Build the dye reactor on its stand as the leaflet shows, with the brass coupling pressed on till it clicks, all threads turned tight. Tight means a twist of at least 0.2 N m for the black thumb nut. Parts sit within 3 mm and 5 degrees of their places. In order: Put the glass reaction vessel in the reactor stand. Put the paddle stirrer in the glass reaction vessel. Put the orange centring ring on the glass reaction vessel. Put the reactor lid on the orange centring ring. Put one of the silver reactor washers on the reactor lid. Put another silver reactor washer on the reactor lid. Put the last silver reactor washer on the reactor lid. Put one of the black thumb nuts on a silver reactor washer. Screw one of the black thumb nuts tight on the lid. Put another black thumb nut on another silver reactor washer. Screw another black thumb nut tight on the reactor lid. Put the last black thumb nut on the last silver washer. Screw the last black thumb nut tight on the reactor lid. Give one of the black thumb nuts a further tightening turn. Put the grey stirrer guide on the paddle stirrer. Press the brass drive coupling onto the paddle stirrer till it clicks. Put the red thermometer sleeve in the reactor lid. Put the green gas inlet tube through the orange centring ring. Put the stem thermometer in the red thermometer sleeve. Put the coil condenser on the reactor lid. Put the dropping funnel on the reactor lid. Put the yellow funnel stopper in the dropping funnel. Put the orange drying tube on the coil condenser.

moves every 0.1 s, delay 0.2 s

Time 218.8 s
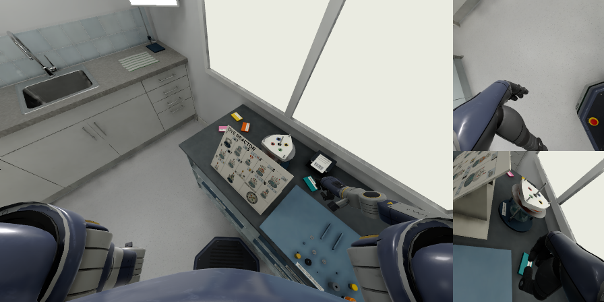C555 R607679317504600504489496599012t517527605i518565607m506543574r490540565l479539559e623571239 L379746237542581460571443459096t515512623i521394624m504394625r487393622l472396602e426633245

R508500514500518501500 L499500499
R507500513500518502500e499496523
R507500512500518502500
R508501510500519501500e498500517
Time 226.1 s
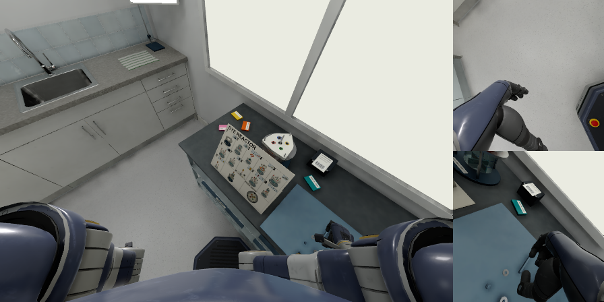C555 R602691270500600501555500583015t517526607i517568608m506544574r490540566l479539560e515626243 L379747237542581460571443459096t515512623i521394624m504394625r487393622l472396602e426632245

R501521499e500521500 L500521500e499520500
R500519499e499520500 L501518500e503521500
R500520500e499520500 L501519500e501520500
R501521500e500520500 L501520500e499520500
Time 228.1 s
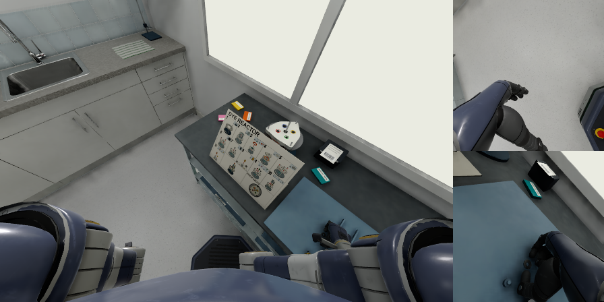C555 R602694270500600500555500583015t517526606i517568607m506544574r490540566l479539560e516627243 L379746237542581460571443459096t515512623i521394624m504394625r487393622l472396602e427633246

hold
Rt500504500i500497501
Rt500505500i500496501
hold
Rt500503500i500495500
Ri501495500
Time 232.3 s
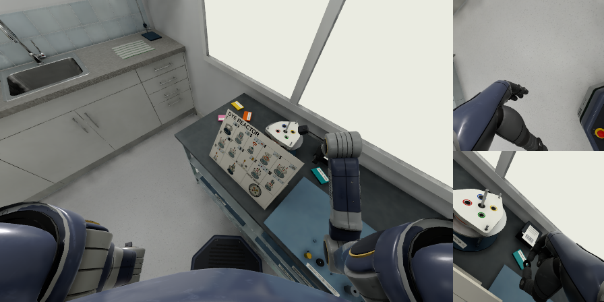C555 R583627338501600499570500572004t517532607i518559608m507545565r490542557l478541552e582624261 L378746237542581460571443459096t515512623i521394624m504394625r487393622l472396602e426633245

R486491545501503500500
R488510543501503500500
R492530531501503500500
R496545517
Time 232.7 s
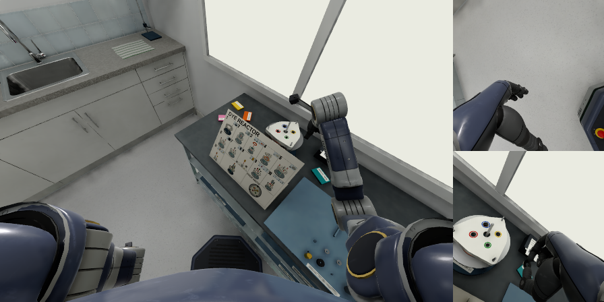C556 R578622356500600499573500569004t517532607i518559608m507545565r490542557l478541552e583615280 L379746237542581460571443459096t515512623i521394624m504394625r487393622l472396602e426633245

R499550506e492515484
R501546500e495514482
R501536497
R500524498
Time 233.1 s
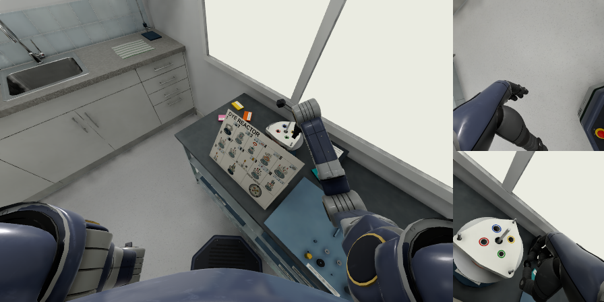C556 R576640364500600499574500567004t517532607i518559608m507545565r490542557l478541552e580619276 L379746236542581460571443459096t515512623i521394624m504394625r487393622l472396602e427633245

R501512498
hold
R500500499
R500499499
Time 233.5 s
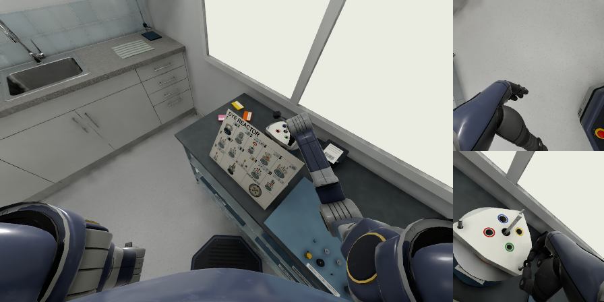C555 R576649363500600500574500567004t517532607i518559608m507545565r490542557l478541552e578622273 L379746236542581460571443459096t515512623i521394624m504394625r487393622l472396602e427633245

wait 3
R500499498
hold
hold
R500500499
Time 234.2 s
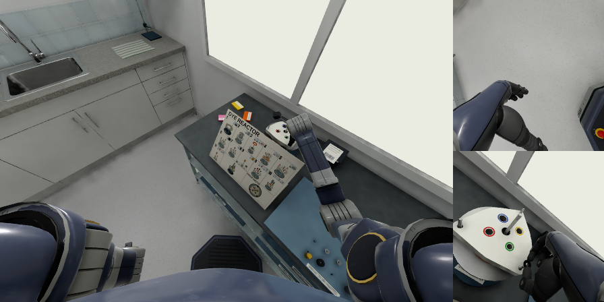C555 R576649363500600500574500567004t517532607i518559608m507545565r490542557l478541552e578622273 L379746237542581460571443459096t515512623i521394624m504394625r487393622l472396602e426633245

R500501499
R501502499
hold
hold
R500500500
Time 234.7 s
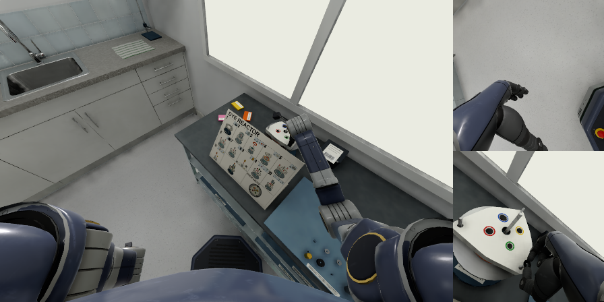C555 R576650363500600500574500567004t517532607i518559608m507545565r490542557l478541552e578622272 L379746237542581460571443459096t515512623i521394624m504394625r487393622l472396602e427633245

R499500500
R499500499
R500500498
hold
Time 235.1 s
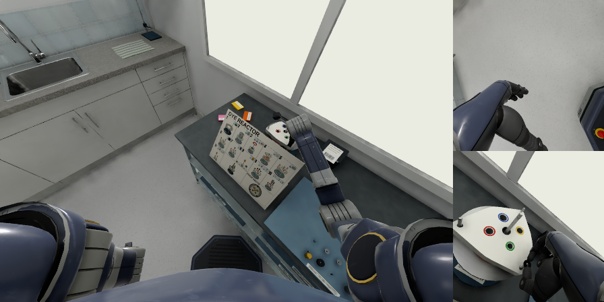C555 R576650363500600500574500567004t517532607i518559608m507545565r490542557l478541552e578622273 L379746237542581460571443459096t515512623i521394624m504394625r487393622l472396602e426633245

R501500498
R501500498
hold
hold
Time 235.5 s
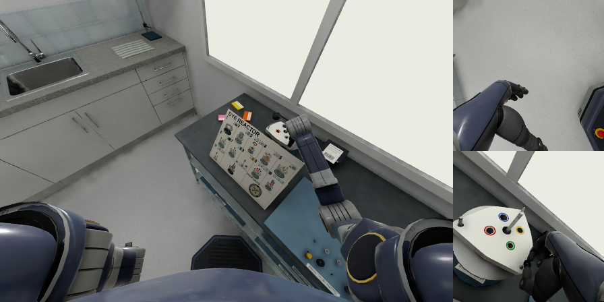C555 R576650363500600500574500567004t517532607i518559608m507545565r490542557l478541552e578622272 L379746237542581460571443459096t515512623i521394624m504394625r487393622l472396602e427633245

R502500499
hold
R501500499
R500500499
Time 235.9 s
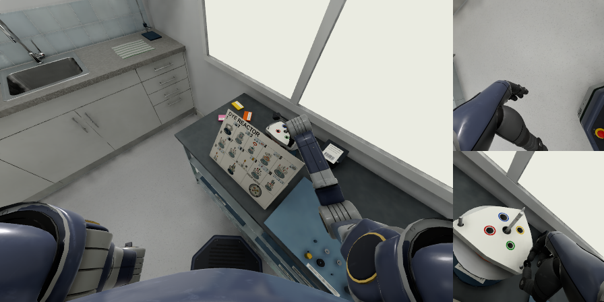C555 R576650363500600500574500567005t517532607i518559608m507545565r490542557l478541552e578622272 L379746236542581460571443459096t515512623i521394624m504394625r487393622l472396602e427633245

R500501499
R500503499
hold
Rt500503498
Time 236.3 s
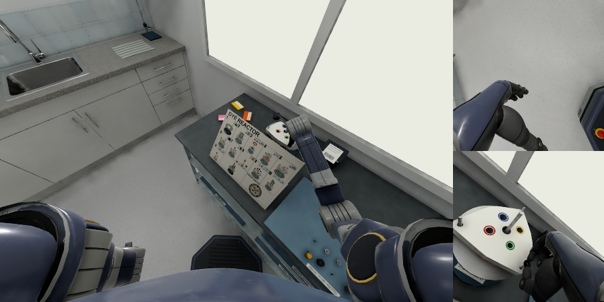C555 R576650363500600500574500567004t517532607i519559608m507545565r490542557l478541552e578622272 L379746237542581460571443459096t515512623i521394624m504394625r487393622l472396602e427633245

Rt501503498r500500501
hold
R500500499m500500501
R500505499t500502499i500497499l500500501
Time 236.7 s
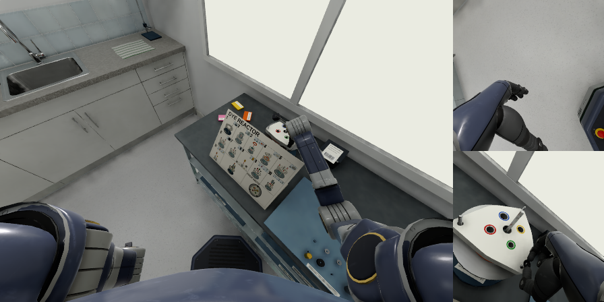C555 R576651363500600500574500567004t518532607i518559608m507545565r490542558l478541552e578622272 L379746237542581460571443459096t515512623i521394624m504394625r487393622l472396602e427633245

R500509499m500499502r500499501
R500509499r500499502l501500502
R501507499m500500502
R501504499
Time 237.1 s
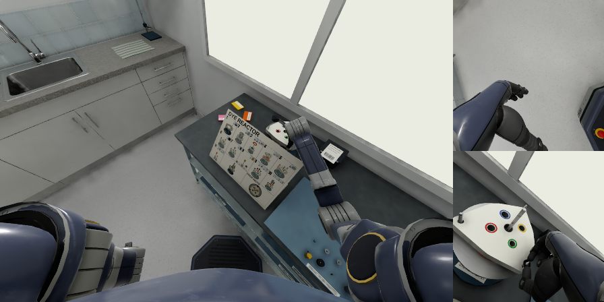C555 R576654363500600500574500567004t518532607i518559608m507544566r490542559l478541553e577623271 L379746237542581460571443459096t515512623i521394624m504394625r487393622l472396602e427633245

hold
hold
Rt500501499i500499499
Rt501500500i500499500
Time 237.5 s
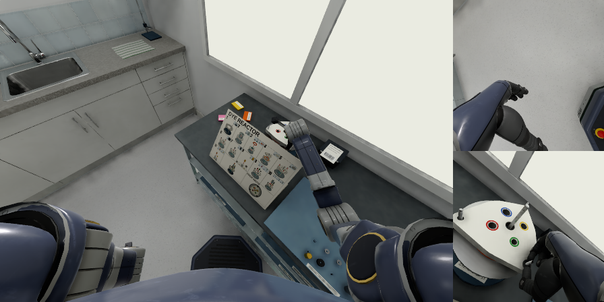C555 R576655363500600500574500567004t518532607i518559608m507544568r490541560l479541554e577623271 L379746237542581460571443459096t515512623i521394624m504394625r487393622l472396602e427633245

Rt500498500i500502500
Rt500497500i500503500
Rt499495500i499505500
Rt499494501i499507500m500500501r500500501l500499501
Rt499497500m500499504r500500502
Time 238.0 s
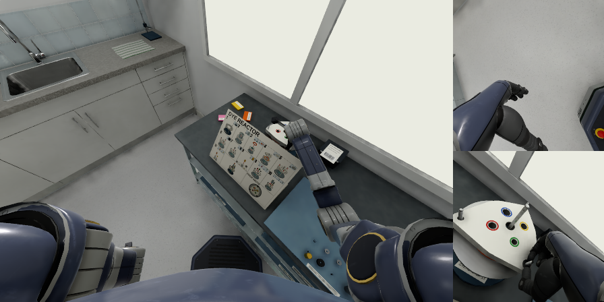C555 R576655363500600500574500567008t518530607i518561608m507544568r490541560l479541554e577623271 L379746237542581460571443459096t515512623i521394624m504394625r487393622l472396602e427633245

Ri500505500m500499505l500500502
Ri500503500r500500502l500500502
Rm500500503r500500502
Ri500499500r500500502l500500502
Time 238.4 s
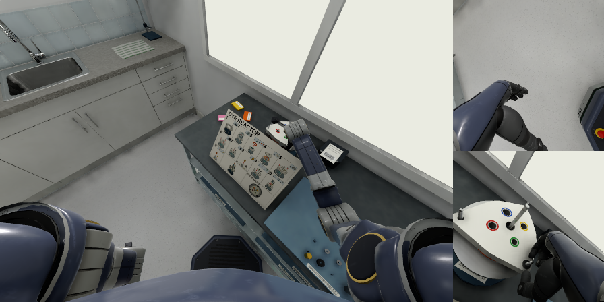C555 R576655363500600500574500567014t517526607i517568608m507543572r490541562l478540556e577623271 L379746237542581460571443459096t515512623i521394624m504394625r487393622l472396602e427633245

R500499499r500500502
R500495499
R500488499r500499501l501500501
R501484499r500499501
R501482499l500499501
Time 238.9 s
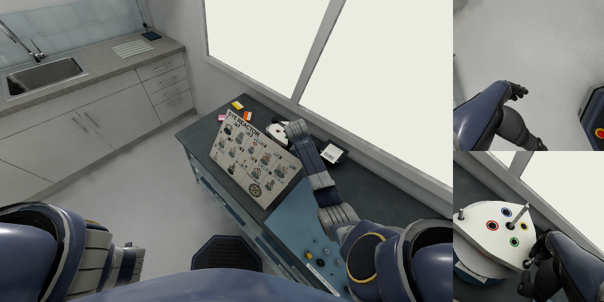C555 R576654363500600500574500567014t517526607i517568608m507543574r490541565l478540558e577623271 L379746237542581460571443459096t515512623i521394624m504394625r487393622l472396602e426633245

R500486499l500499501
R500493499
hold
hold
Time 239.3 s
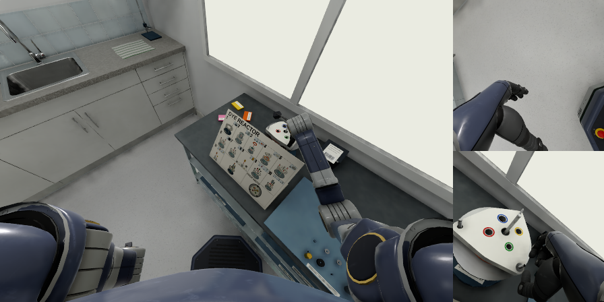C555 R576648363500600500574500567014t517526607i517567608m507543574r490540566l478539560e578622273 L379746237542581460571443459096t515512623i521394624m504394625r487393622l472396602e427633245

hold
Rt500499501i500501502m500500501
Rt501494509i499509511m499501512
Rt502480516i501523517m498513533
Rt501470515i504531514m499544547
Rt498469507i506526505m501558537
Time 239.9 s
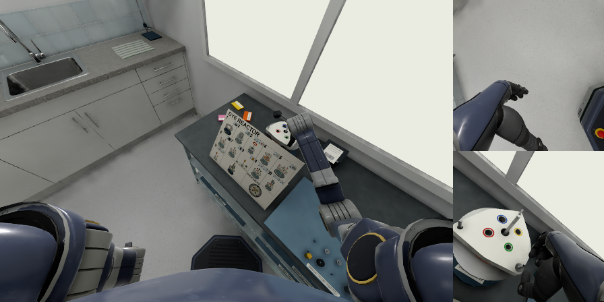C555 R576648363500600500574500567020t518523612i517573616m506543582r490540566l478539560e578622273 L379746237542581460571443459096t515512623i521394624m504394625r487393622l472396602e427633245

Rt498481501i506513499m502548517
Rt497491499i503505499m501526502
hold
hold
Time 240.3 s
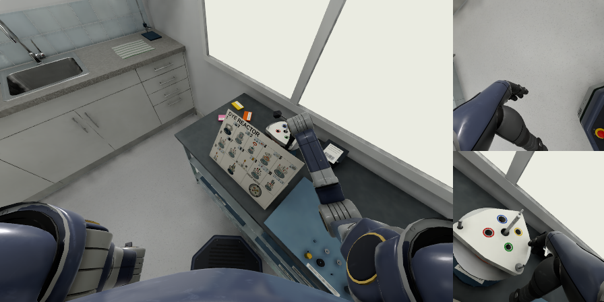C555 R576648363500600500574500567096t517490624i523602626m506601626r490540566l478539560e578622273 L379746237542581460571443459096t515512623i521394624m504394625r487393622l472396602e426633245

hold
R500489499t500508501i500490501m500492500e505495504
R500476499500499500500t500511501i500485501m500488500
R501463498500498500500t500514501i500487501m500489500
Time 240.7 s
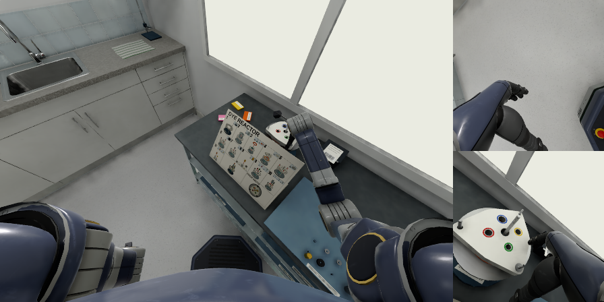C555 R576647363500600500574500567096t515488623i523605624m506606626r490540566l478539560e578621274 L379746237542581460571443459096t515512623i521394624m504394625r487393622l472396602e426633245

R501454496500497500500t500512500i500489500m500489500
R503449489500496500500t500512500i500489500m500488500
R504451480499496500500t500513500i500490500m500488500e514487508
R507464466499496500500t500512500i500489500m500488500e514495494
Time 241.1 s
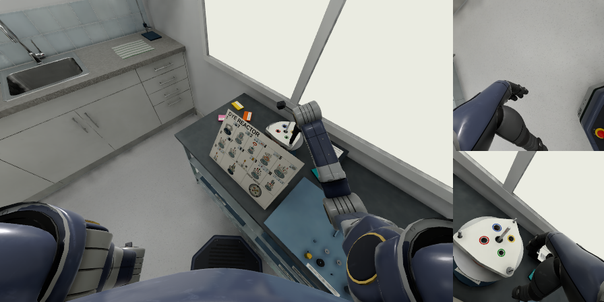C556 R576627361500600501571499570066t515506624i523585626m506589626r490540566l478539560e582616279 L379746236542581460571443459096t515512623i521394624m504394625r487393622l472396602e426633245

R510479454500495500500t500511500i500488500m500488500e510508478
R512497448500495501500t500509500i500495500m500488500e502519464
R512511446499496501500t500502500i500495500m500494500e493525454
R512519447499497500500t500503500m500496500e483528447
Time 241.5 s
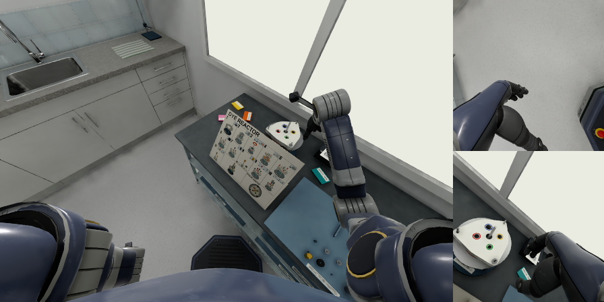C556 R580616346501600501567499574040t515519624i523573626m506576626r490540566l478539560e586619270 L379746236542581460571443459096t515512623i521394624m504394625r487393622l472396602e427633245

R511522448499497500500t500503499i500496499m500497499
R511523448499497500500t501517496i499491498m500491497r500500498l500501498
R510522449499497500500t500501500i501500500m501500500r500500501l501500500
R509520451500497500500i501503501m500503501r500500501
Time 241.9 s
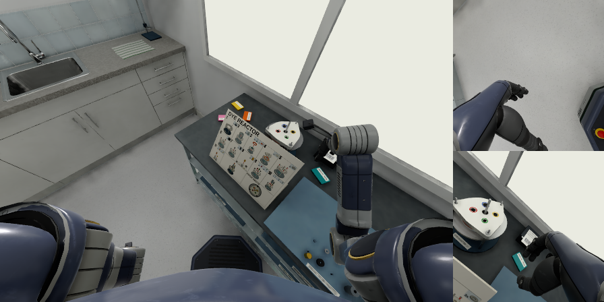C555 R584625324500600500563500578030t515523624i523569625m506569625r490540566l478539560e572631246 L378746237542581460571443459096t515512623i521394624m504394625r487393622l472396602e426633245

R509519453i501505501r500500501l500500501
R510520452499498499500e409491496
R511522450499497499500
R511523449499496500500
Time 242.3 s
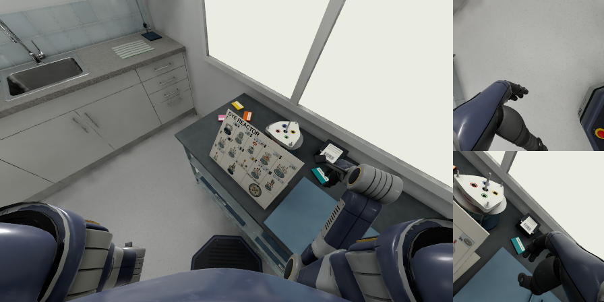C555 R589634303500600501560499580031t515524624i524570626m506570625r490540566l479539560e533633238 L379746237542581460571443459096t515512623i521394624m504394625r487393622l472396602e427633246

R512523448499496500500e464486510
R512525450499496499500e478490506
R511528451499497500500e488494503
R510533455499497500500
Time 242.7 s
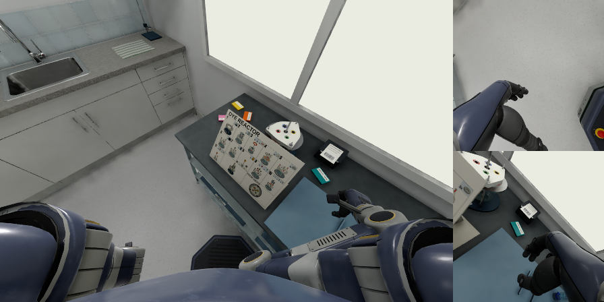C555 R593644280500600500556500583032t515524624i524570626m506570625r490540566l478539560e515627242 L379746237542581460571443459096t515512623i521394624m504394625r487393622l472396602e427633246

R510539460500496500500
R508545467500497500500e500501498
R507548474499497500500e501501495
R504548483499497500500e502501498
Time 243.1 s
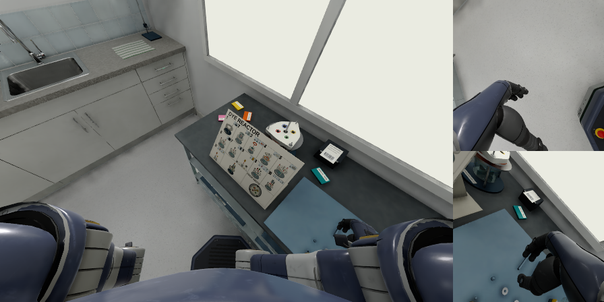C555 R597659262500600501552499586032t515524624i524570626m506570625r490540566l478539560e513626243 L379746237542581460571443459096t515512623i521394624m504394625r487393622l472396602e427633246

R503546490500497499500e503501501
R501536495
R501524498499499500500
R500513500499499500500
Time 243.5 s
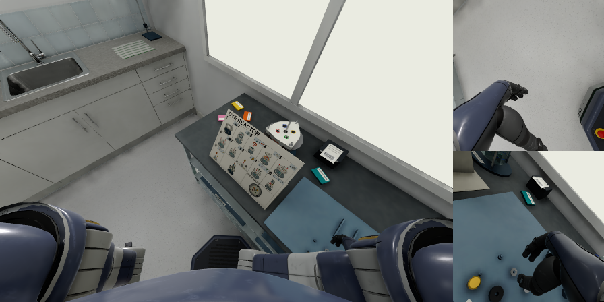C555 R598680256500600501548499588032t515524624i524570626m506570625r490540566l478539560e515627243 L379746237542581460571443459096t515512623i521394624m504394625r487393622l472396602e426633246

hold
hold
hold
hold
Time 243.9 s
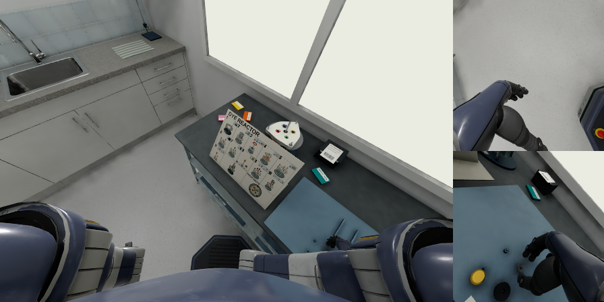C555 R598684256500600500547500588032t515524624i524570626m506570625r490540566l478539560e515627242 L379746237542581460571443459096t515512623i521394624m504394625r487393622l472396602e427633246

R501500499
R501502499
R500507499
R500510500
R501510500
R501508500
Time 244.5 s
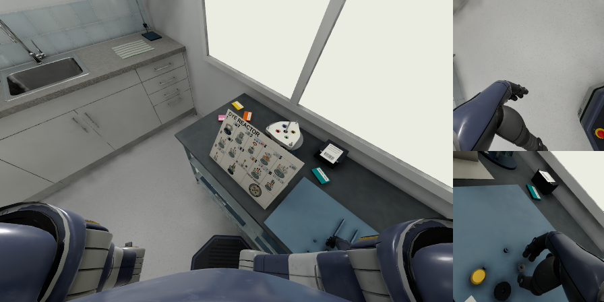C555 R598686255500600500547500588032t515524624i524570626m506570625r490540566l478539560e515627242 L379746237542581460571443459096t515512623i521394624m504394625r487393622l472396602e426633246

hold
hold
hold
hold
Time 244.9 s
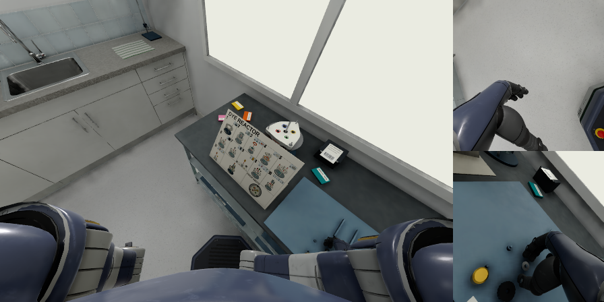C555 R598689256500600500547500588032t515524624i524570626m506570625r490540566l478539560e515627242 L379746237542581460571443459096t515512623i521394624m504394625r487393622l472396602e426633246

hold
hold
R500501500
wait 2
Rt500503500i500497500m500497500
Rt500511500i500488500m500489500
Rt500510500i500490500m500490500
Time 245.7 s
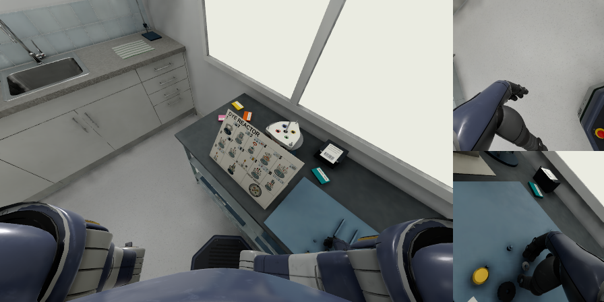C555 R598689256500600500547500588032t515524624i524570626m506570625r490540566l478539560e515627242 L379746237542581460571443459096t515512623i521394624m504394625r487393622l472396602e427633246

Rt500506499i499497499m500497499r500500499l501500499
Rt501512497i499494498m500495498r500500497l501500498
Rt502519494i498491497m500491496l501500497
Rt502519493i499490497r500500497
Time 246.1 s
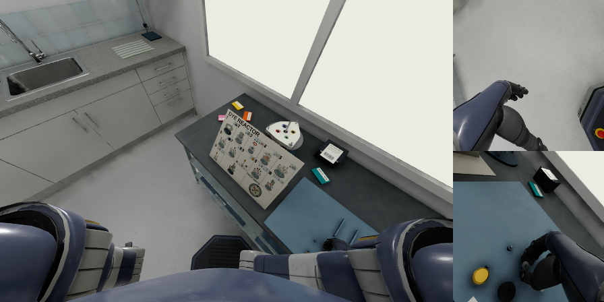C555 R598689256500600500547500588012t515534624i523561625m506561625r490540565l479539559e515627242 L379746237542581460571443459096t515512623i521394624m504394625r487393622l472396602e426633246

R501495500r500500497l501500497
R501490500r500500497
R501488501t501517494m500492497r500500497l500500498
R500490500i498491497r500500497l500500498
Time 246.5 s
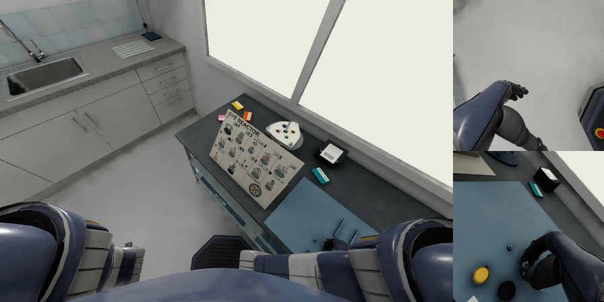C555 R598688256500600500547500588008t516536623i524559625m506559624r490540562l479539556e515627242 L379746237542581460571443459096t515512623i521394624m504394625r487393622l472396602e426633246

R500494499
Rr500501498l500501498
hold
R501500500
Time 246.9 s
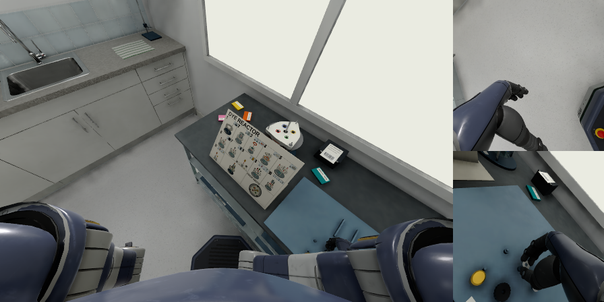C555 R598684256500600500547500588008t516537623i525559625m507560625r490540558l479540553e514627242 L379746237542581460571443459096t515512623i521394624m504394625r487393622l472396602e427633246

Rm499491496r500501499l500501499
R500497507
R500494517
R499491529r499501499l500501499
R498487539e496498496
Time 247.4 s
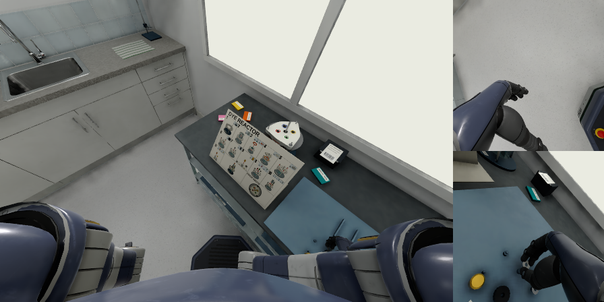C555 R598682261500600500547500588007t516537623i524559625m506559625r490541557l478541552e514626241 L379746237542581460571443459096t515512623i521394624m504394625r487393622l472396602e426633246

R498484546e499500496
R498484549501500500500e504502494
R498483550e509504493
R498483550e515506494
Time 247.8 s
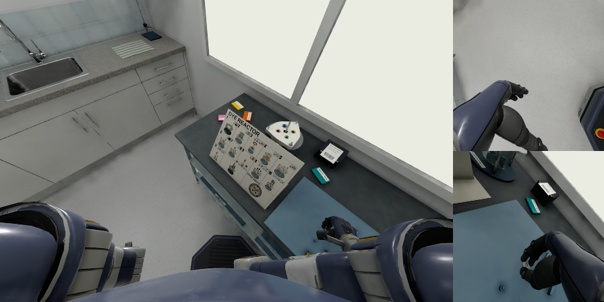C555 R597676278500600500547500588007t516537623i524559625m506559625r490542556l478542551e513626239 L379746237542581460571443459096t515512623i521394624m504394625r487393622l472396602e427633246

R498483550
R498483550
R498483550
R497483550
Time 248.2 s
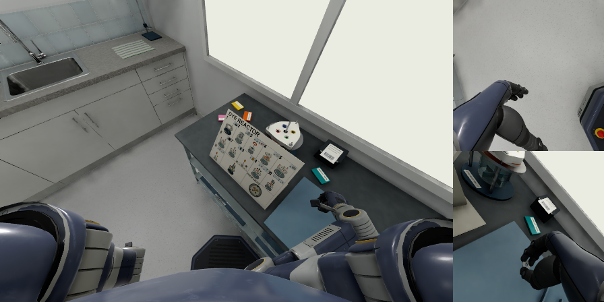C555 R596669301500600500547500588007t516537623i524559625m506559625r490542556l478542551e523630236 L379746237542581460571443459096t515512623i521394624m504394625r487393622l472396602e427633246

R497484549
R498484549
R498483550
R497482550i497490496r500501499
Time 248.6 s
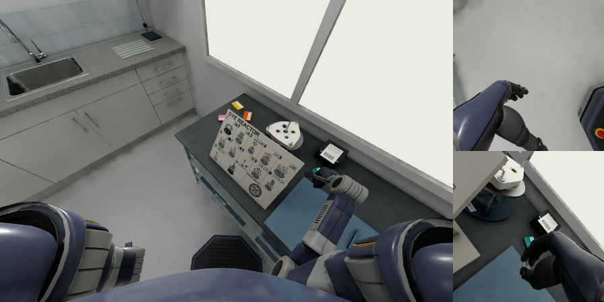C555 R595661326501600500547500588007t516537623i524559625m506559625r490542556l478542551e545635238 L379746237542581460571443459096t515512623i521394624m504394625r487393622l472396602e427633246

R497483549e561491528
R497483549
R498482549
R497482550
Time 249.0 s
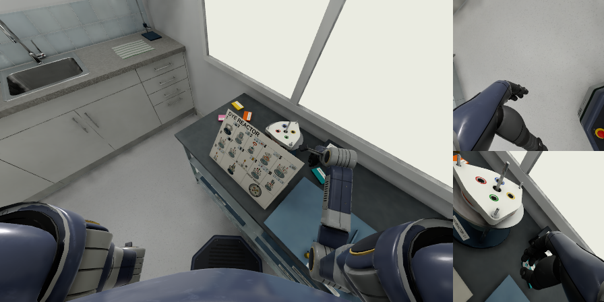C555 R594655345501600499547500588008t516536624i523559625m506559625r490543556l478542551e571631250 L378746237542581460571443459096t515512623i521394624m504394625r487393622l472396602e426633245

R497482550
R497482549
R497482549
R498483549
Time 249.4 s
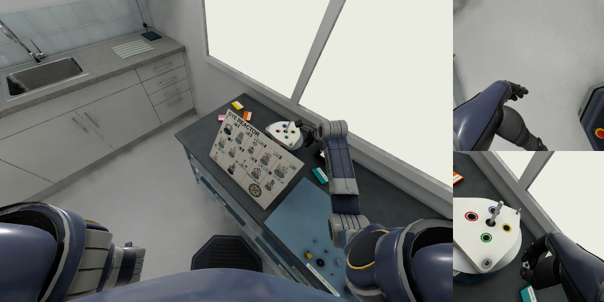C555 R593647367500600499547500588008t516536624i523559625m506559625r490543556l478542551e583620270 L379746237542581460571443459096t515512623i521394624m504394625r487393622l472396602e426633245

R498483549e503466544
R498484548e498463543
R498494542
R498508534 L500500499
